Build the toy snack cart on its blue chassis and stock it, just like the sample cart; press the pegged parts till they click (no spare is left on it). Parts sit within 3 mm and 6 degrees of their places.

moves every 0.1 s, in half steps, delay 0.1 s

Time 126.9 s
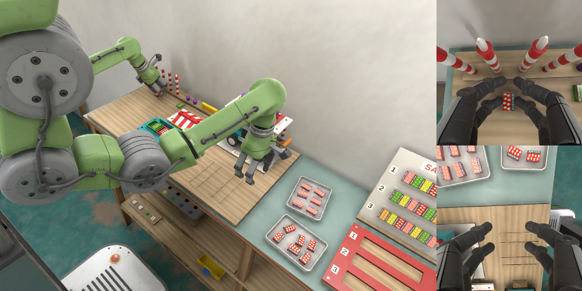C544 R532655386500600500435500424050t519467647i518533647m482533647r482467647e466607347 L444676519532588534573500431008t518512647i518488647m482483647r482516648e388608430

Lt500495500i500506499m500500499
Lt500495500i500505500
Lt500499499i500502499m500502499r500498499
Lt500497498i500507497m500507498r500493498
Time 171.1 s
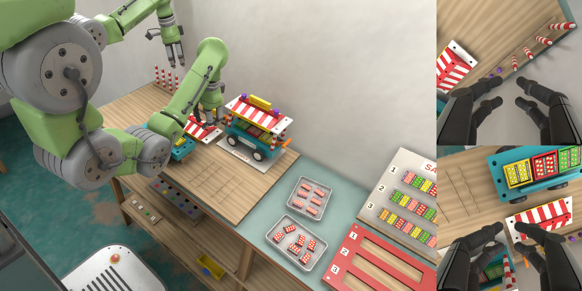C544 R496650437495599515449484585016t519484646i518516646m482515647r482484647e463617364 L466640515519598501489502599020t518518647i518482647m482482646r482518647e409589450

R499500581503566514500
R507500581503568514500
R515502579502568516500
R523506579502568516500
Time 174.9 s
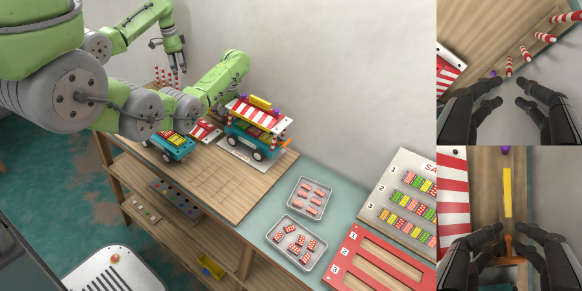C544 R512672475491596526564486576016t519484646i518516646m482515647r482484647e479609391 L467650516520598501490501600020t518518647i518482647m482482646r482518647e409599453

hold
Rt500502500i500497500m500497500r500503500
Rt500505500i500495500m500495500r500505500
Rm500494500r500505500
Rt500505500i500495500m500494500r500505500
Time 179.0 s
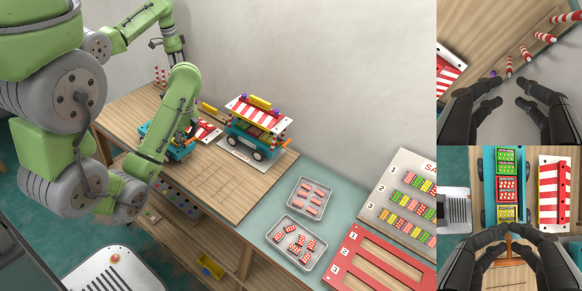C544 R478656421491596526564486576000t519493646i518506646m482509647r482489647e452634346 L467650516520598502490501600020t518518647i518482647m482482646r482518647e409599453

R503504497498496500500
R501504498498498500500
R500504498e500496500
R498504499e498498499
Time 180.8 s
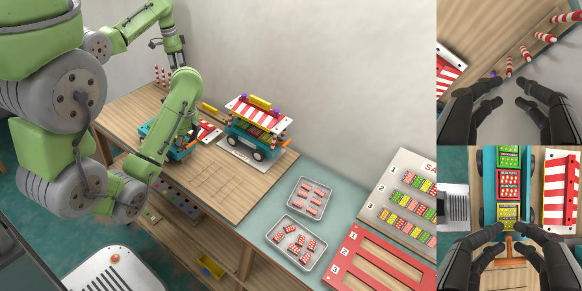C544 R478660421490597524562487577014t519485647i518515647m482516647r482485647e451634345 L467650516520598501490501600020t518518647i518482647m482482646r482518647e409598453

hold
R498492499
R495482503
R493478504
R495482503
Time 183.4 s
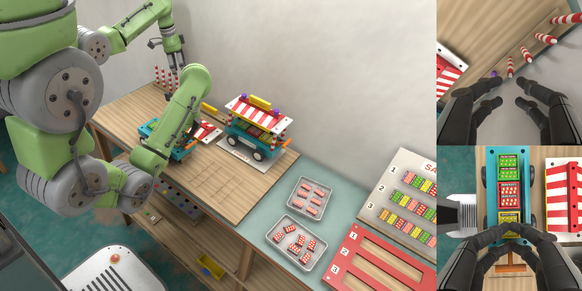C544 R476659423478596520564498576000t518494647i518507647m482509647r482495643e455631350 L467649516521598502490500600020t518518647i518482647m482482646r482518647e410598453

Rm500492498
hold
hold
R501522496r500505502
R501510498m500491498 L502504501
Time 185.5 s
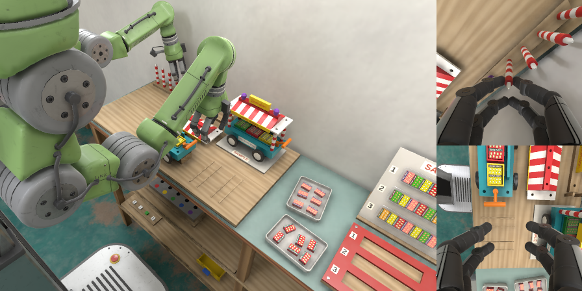C544 R501641412495599511560494580051t518466647i518534647m482533647r482467647e459611351 L468658517521598501491501600007t518511647i518487647m482493646r482506647e410601453

R546502460495504497500 Lm500506497
R548502460495502497500 Lt500494498r500493497
R548502460495502497500
R546502460493502498500
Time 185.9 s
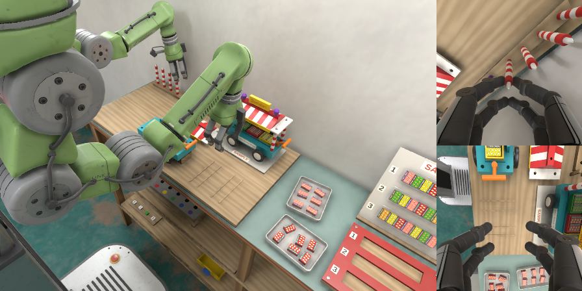C544 R510642405497600508561496579051t518467647i518534647m482533647r482467647e462610350 L468658517521598501491500600007t518510647i518487647m482493646r482505646e410601453

R546502460495504497500
R546502460495504497500
R546502460495502497500
R547500462495502497500
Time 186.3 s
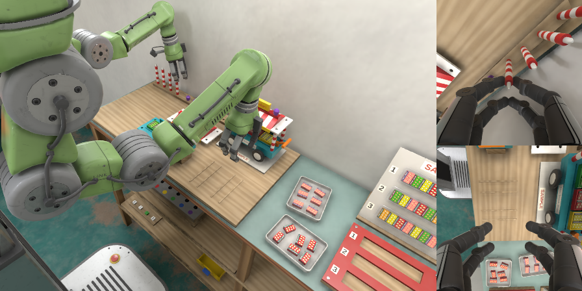C544 R521643395498600504563498577051t518467647i518534647m482533647r482467647e465608349 L468658517521598501491500600007t518510647i518487647m482493646r482505646e410601453

R543502463495502497500
R538502468495502497500
R522500480
R506498492
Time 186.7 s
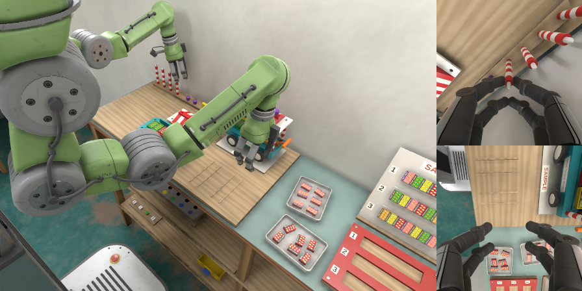C544 R531644387500600500564500577051t518467647i518534647m482533647r482467647e469607349 L468658517521598501491500600007t518510647i518487647m482493646r482505646e410601453

hold
hold
hold
hold
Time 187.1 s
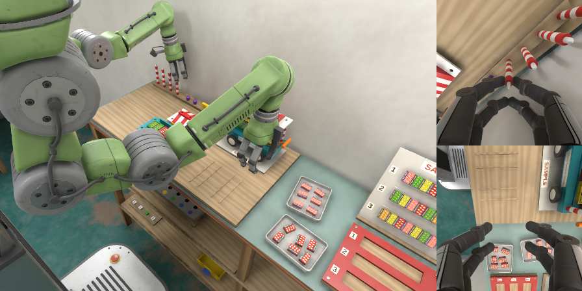C544 R532643386500600500564500576051t518467647i518534647m482533647r482467647e470607349 L468658517521598501491500600007t518510647i518487647m482493646r482505646e410601453

hold
L498498499
R496498501
hold
hold
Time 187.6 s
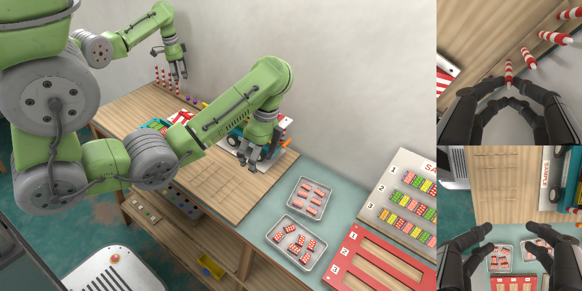C544 R532643387500600500564500577051t518467647i518534647m482533647r482467647e470607349 L468658517521598501491500600007t518510647i518487647m482493646r482505646e410601453

hold
R499500496 L497480497
L495460495
L485452479502504500500
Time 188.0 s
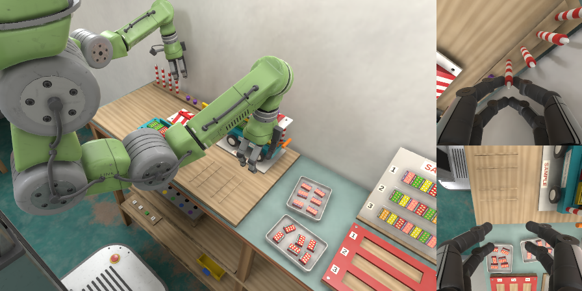C544 R532644387500600500564500576051t518467647i518534647m482533647r482467647e470607349 L467655517521598502491500600007t518510647i518487647m482493646r482505646e409601453

R498498499 L476452458500508500500
L474454432500512500500t500493497i500510497m500507497
L477452413500514500500t500492496i500512495m500509496r500491495
L482460399498514500500t500490496i500513495m500511496r500489495
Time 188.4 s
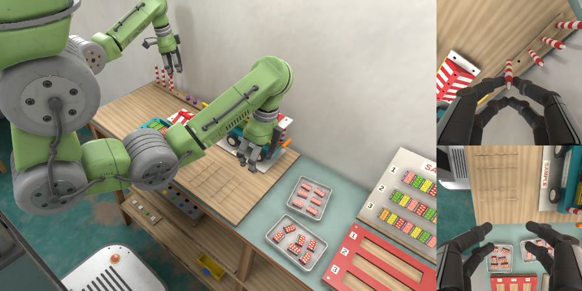C544 R532643387500600500564500576051t518467647i518534647m482533647r482467647e470607349 L463645506521598502497499600007t518510647i518487647m482493646r482505646e406603447

L490464396496514501500t500490495i500515493m500512494r500488494
L497470394496516501500t500489495i500517493m500514494r500487494
L502474395498516500500t500488495i500518492m500515493r500485493
L503478392498516500500
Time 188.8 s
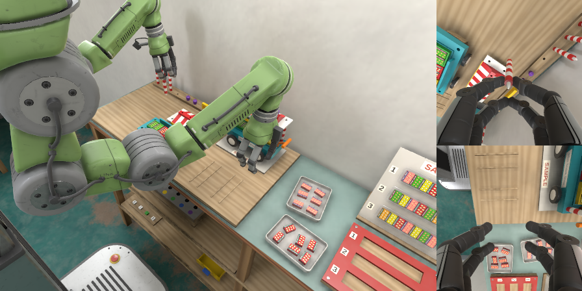C544 R532643386500600500564500576051t518467647i518534647m482533647r482467647e470607349 L461638484521598499508499600006t518509646i518488647m482494646r482505646e400606433

L505480392496514501500
L509482391496514501500
L511484392498516500500
L513488392499516502500
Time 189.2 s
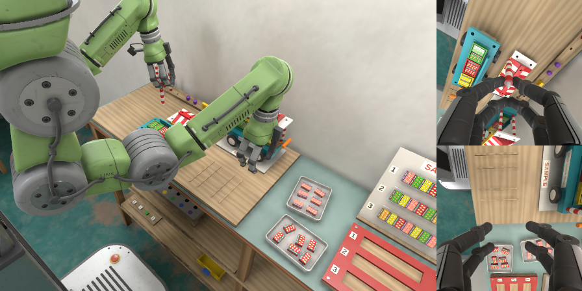C544 R532643386500600500564500576051t518467647i518534647m482533647r482467647e470607349 L462634464521598497517499599005t518509647i518488647m482494646r482505646e395606420

L517490391496514501500
L520494393496514501500
L522498394498516500500
L528504393498516500500
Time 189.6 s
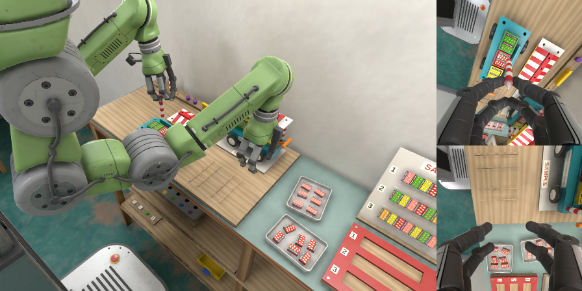C544 R532643386500600500564500576051t518467647i518534647m482533647r482467647e470607349 L465631438520598494529500596005t518509647i518488647m482494646r482505646e392605411

L533512398498514500500
L540524410498514500500
L547536429498514499500
L542544461498510499500
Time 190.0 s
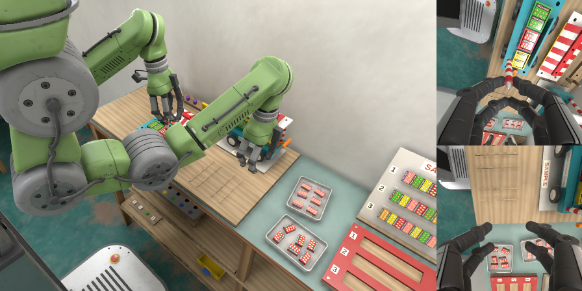C544 R532643386500600500564500576051t518467647i518534647m482533647r482467647e470607349 L473635417519598492539500592005t518509647i518488647m482494646r482505646e393606405

L530542489500506498500
L515524501500504498500
L500506502
Lt500490496i500515494m500512495r500488494
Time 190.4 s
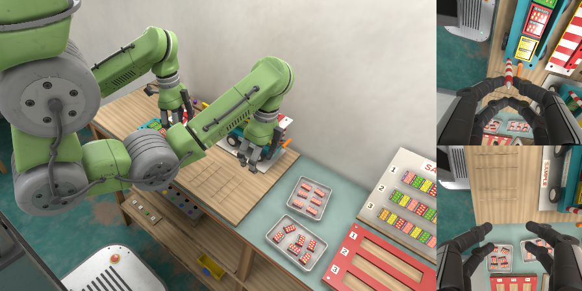C544 R532644386500600500564500577051t518467647i518534647m482533647r482467647e470607349 L479642414518598491543500590005t518509647i518488647m482494646r482505646e397610405

Lt500494497i500510496m500507497r500493496
Lt500495498i500509497m500506498r500494498
hold
L498500500r500494497
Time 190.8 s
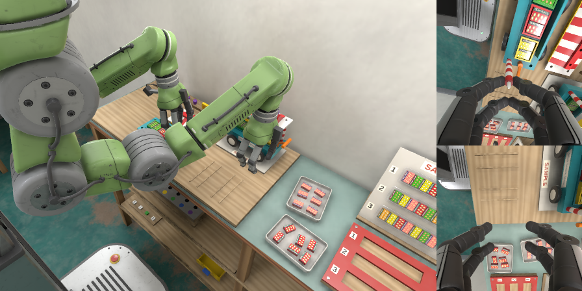C544 R532643386500600500564500576051t518467647i518534647m482533647r482467647e470607349 L479642414519598491543500590006t518510647i518488647m482493646r482505646e397610405

L499500502i500509497m500506497
hold
hold
hold
L497500495500498500500
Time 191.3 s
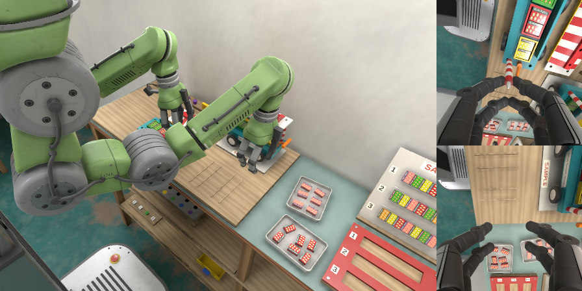C544 R532644386500600500564500576051t518467647i518534647m482533647r482467647e470607349 L479643414519598491543500590007t518510647i518487647m482493646r482505646e397610405

L498500490
L498502492
L497504497
L498506499
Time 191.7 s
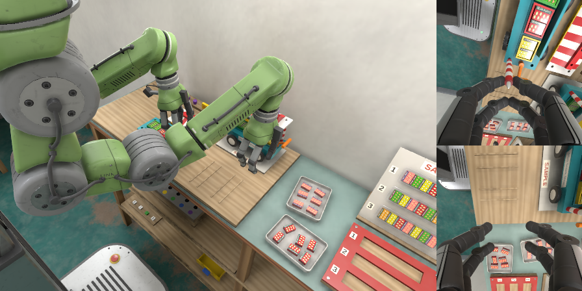C544 R532644386500600500564500576051t518467647i518534647m482533647r482467647e470607349 L479643413519598491542500591007t518510647i518487647m482493646r482505646e397610405

L498508500
L498510500
L496508501
L498504499
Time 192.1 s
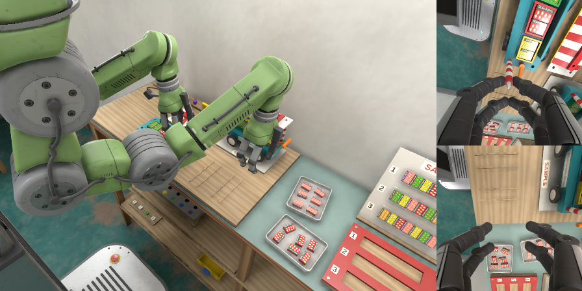C544 R532644386500600500564500577051t518467647i518534647m482533647r482467647e470607349 L479645413519598491542500591007t518510647i518487647m482493646r482505646e397611405

L498500499
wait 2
Lt500495498i500507497m500504498r500495498
Lt500498499i500502499m500502499r500498499
Lt500501500i500499500m500499500r500501500
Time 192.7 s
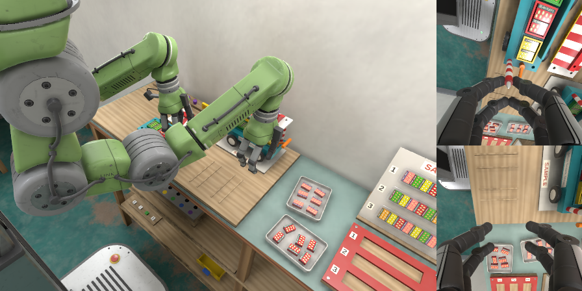C544 R532644386500600500564500576051t518467647i518534647m482533647r482467647e470607349 L479646413519598491542500591007t518510647i518487647m482493646r482505646e396612404

Lt500502500i500499500m500499500r500502500
Lt500502500i500498500m500498500r500502500
Lt500502500i500498500m500498500r500502500
Lt500505500i500495500m500493500r500507500
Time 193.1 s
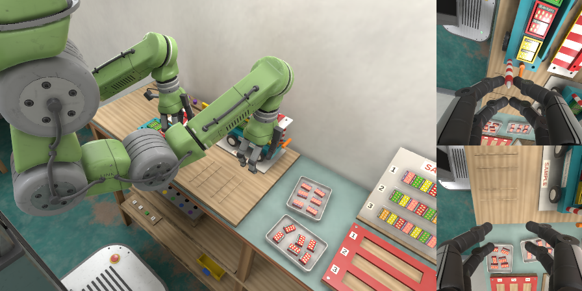C544 R532644386500600500564500576051t518467647i518534647m482533647r482467647e470607349 L479646413519598491542500591011t518512647i518485647m482491646r482508646e396612404

Lt500506499m500492500r500510500
Li500498499m500493500
Lt500502500
hold
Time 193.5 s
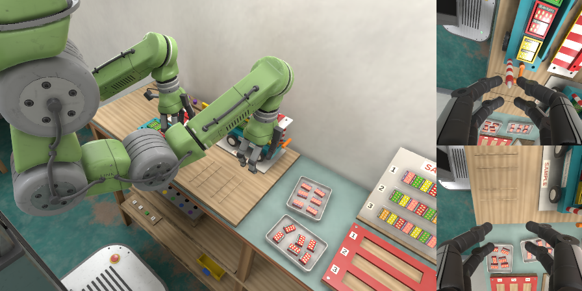C544 R532644386500600500564500576051t518467647i518534647m482533647r482467647e470607349 L479646413519598491542500591020t518518646i518481647m482485646r482515646e396612404

hold
L498478500m500499500
L497452503
L495430512500502500500
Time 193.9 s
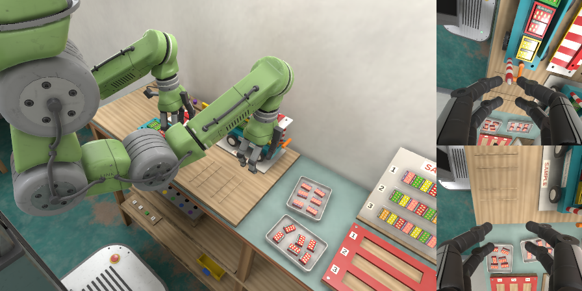C544 R532644386500600500564500576051t518467647i518534647m482533647r482467647e470607349 L479642413519598491542500591020t518518647i518482646m482483646r482518646e397611405

L490422527500504502500
L484430555500506502500
L479444583500506500500
L476464598500506500500
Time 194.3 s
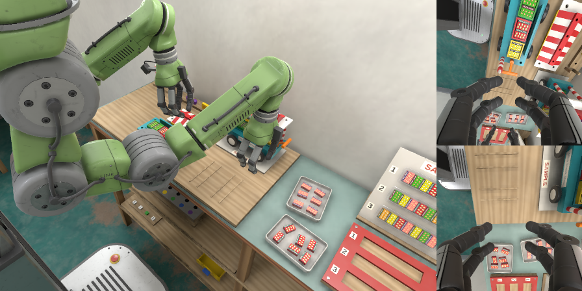C544 R532644386500600500564500576051t518467647i518534647m482533647r482467647e470607349 L477627422518598490545501589020t518518647i518482646m482482646r482518646e399601407

L474480605500506500500
L474490607502506500500
L474498605502506500500
L474504605502506500500
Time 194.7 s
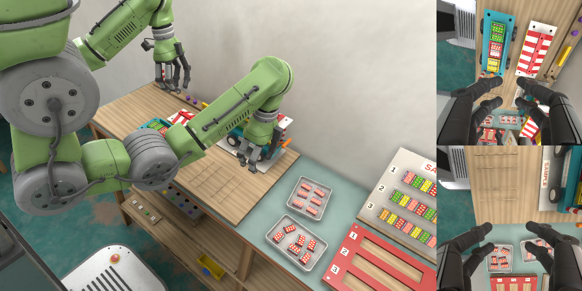C544 R532644387500600500564500576051t518467647i518534647m482533647r482467647e470607349 L473623445518598489549501587020t518518647i518482646m482482646r482518646e401596416

L474510605502506500500
L474514605502506500500e509492555
L474518605502506500500e507484556
Re502502501 L476522605502506500500e507482556
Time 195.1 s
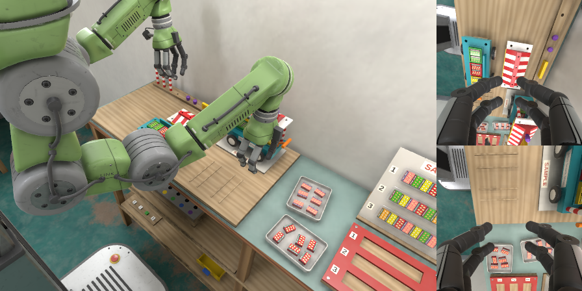C544 R532643386500600500564500576051t518467647i518534647m482533647r482467647e470607349 L468626469517598488554501584020t518518647i518482646m482482646r482518646e403594427

L475524603502506500500e509492562
L475528603502506500500e509498562
L475532601504506499500
L477534600503506497500
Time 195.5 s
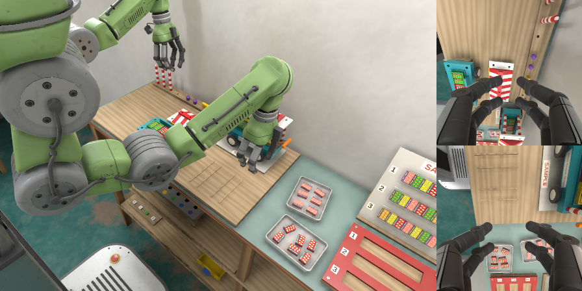C544 R532644386500600500564500577051t518467647i518534647m482533647r482467647e470608349 L463632492516598487558502581020t518518647i518482646m482482646r482518646e406591440

L478540598501506498500
L479546591504506499500
L480552581504506499500
L487552559504504499500
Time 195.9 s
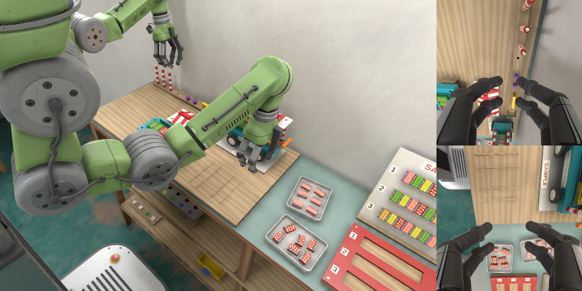C544 R532643387500600500564500577051t518467647i518534647m482533647r482467647e470608349 L459641513516598486562501578020t518518647i518482646m482482646r482518646e407590455

L492544535504504499500
L497528513
hold
L499500496
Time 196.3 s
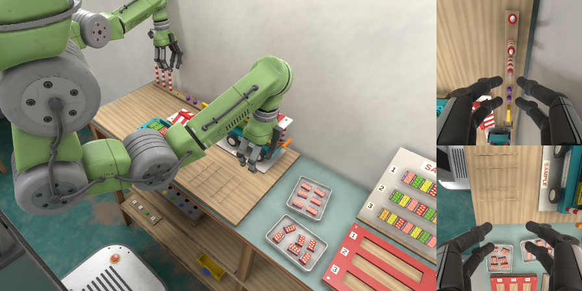C544 R532643387500600500564500576051t518467647i518534647m482533647r482467647e470608349 L457649520516598486564501577020t518518647i518482646m482482646r482518646e408590462

hold
hold
hold
L501498498
L501498496
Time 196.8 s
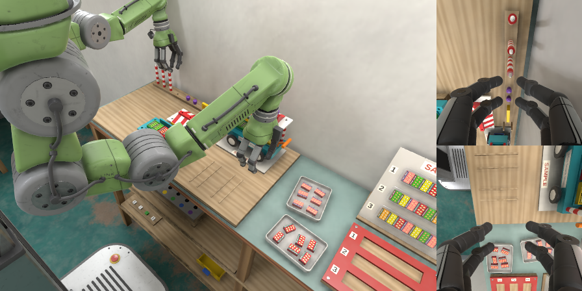C544 R532643387500600500564500577051t518467647i518534647m482533647r482467647e470608349 L458649520516598487564500577020t518518647i518482646m482482646r482518646e408590462

hold
hold
hold
L500516498
L500532498
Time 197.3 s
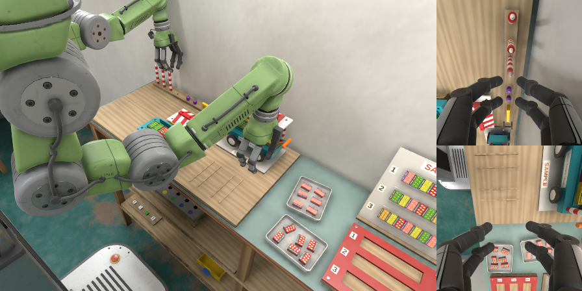C544 R532643387500600500564500576051t518467647i518534647m482533647r482467647e470608349 L458649520516598487564500577020t518518647i518482646m482482646r482518646e408590461

L500538498
L500532498
L500518498
hold
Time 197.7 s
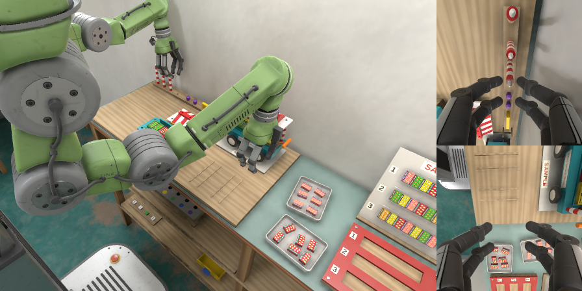C544 R532643387500600500564500577051t518467647i518534647m482533647r482467647e470608349 L458657520516598486564500577020t518518647i518482646m482482646r482518646e408592462

hold
Lt500496499i500502500m500502500r500498500
Lt500494499i500504500m500504500r500496500
Lt500495500
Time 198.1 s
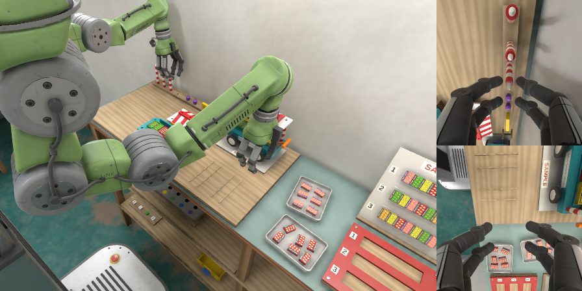C544 R532643387500600500564500576051t518467647i518534647m482533647r482467647e470608349 L458658520516598487564500577019t518518647i518482646m482482646r482518646e408593462

Lt500496500i500504500m500504500r500496500
Lt500496500i500504500m500504500r500496500
Lt500495500i500504500r500496500
Lt500501500i500499500m500504500r500496500
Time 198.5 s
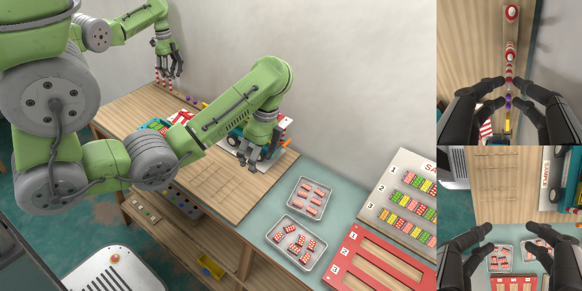C544 R532643387500600500564500576051t518467647i518534647m482533647r482467647e470608349 L458658520516598487564500577010t518512647i518486647m482488646r482512646e408593462

Lt500501500m500504501r500496501
Li500500499m500504500r500496500
Lm500505500r500495500
Lt500498499i500502499m500502499r500498499
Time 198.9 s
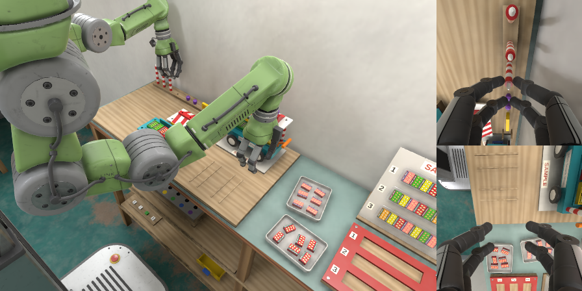C544 R532643387500600500564500576051t518467647i518534647m482533647r482467647e470608349 L458658520516598487564500577011t518512647i518485647m482491647r482509647e408593462

Lt500494498i500508498m500507497r500493497
Lt500489496i500514495m500513494r500487494
Lt500488495i500517493m500516492r500484492
hold
Li500517493
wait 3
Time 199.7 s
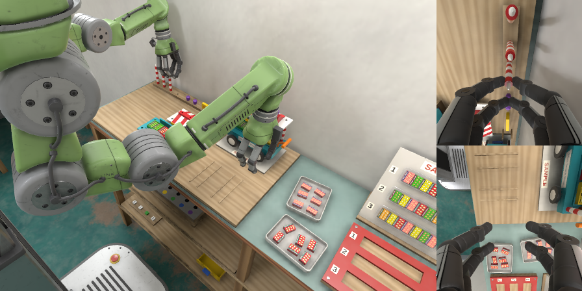C544 R532643387500600500564500577051t518467647i518534647m482533647r482467647e470608349 L458658520516598487564500577007t518510646i518487646m482494646r482505646e408593462

hold
L497496497
hold
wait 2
L497476497
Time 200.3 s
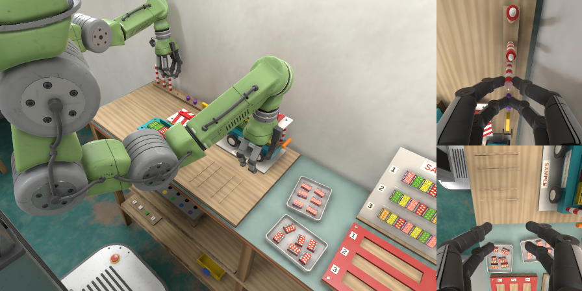C544 R532643387500600500564500576051t518467647i518534647m482533647r482467647e470608349 L458658520516598487564500577007t518510646i518487646m482494646r482505646e408593462

L498456492e501494496
L504460474502506500500e503508485
L513476450500514500500e506522474
L516484439500518500500e507524468
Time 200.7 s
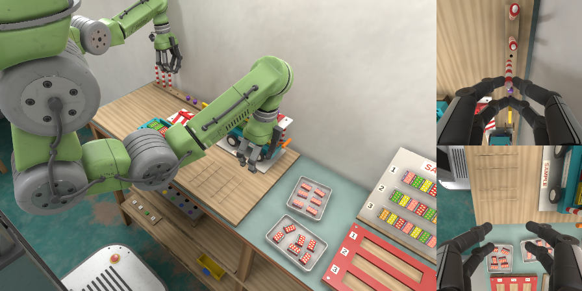C544 R532643387500600500564500577051t518467647i518534647m482533647r482467647e470608349 L459651518516598487565499576007t518510646i518487646m482494646r482505646e408594460

L516488439502518500500
L516490439502518500500
L516490439500518500500
L516488439500518500500
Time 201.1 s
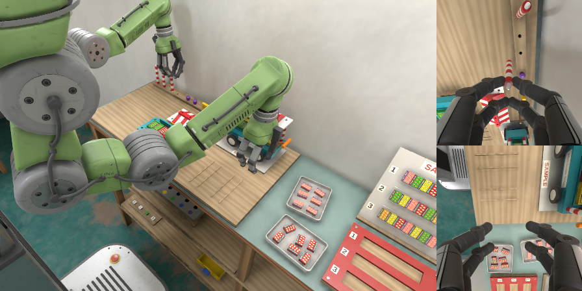C544 R532644386500600500564500576051t518467647i518534647m482533647r482467647e470608349 L462648503515598487576498565007t518510646i518487646m482494646r482505646e408599451

L516488439500516500500
L517488441500516500500
L517488441500518500500
L516490439502518500500
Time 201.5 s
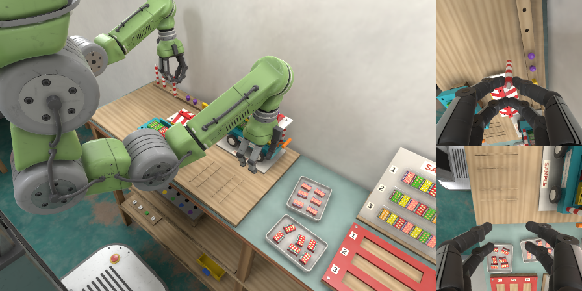C544 R532643386500600500564500577051t518467647i518534647m482533647r482467647e470607349 L466646490513598486583497555007t518510646i518487646m482494646r482505646e408602443

L516488439502518500500
L516488439500518500500
L515488441500518500500
L515490441500518500500
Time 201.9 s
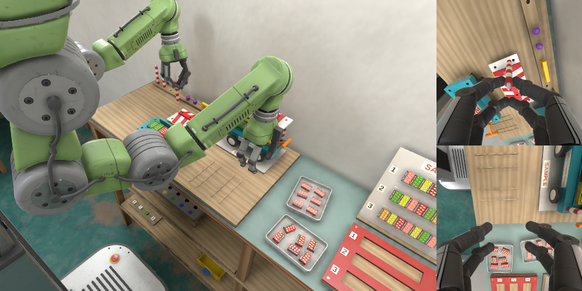C544 R532643386500600500564500576051t518467647i518534647m482533647r482467647e470607349 L469644478512598486589496545007t518510646i518487646m482494646r482505646e408603435

L517490441500518500500
L517490442500518500500
L516490445500520500500
L516492447500522500500
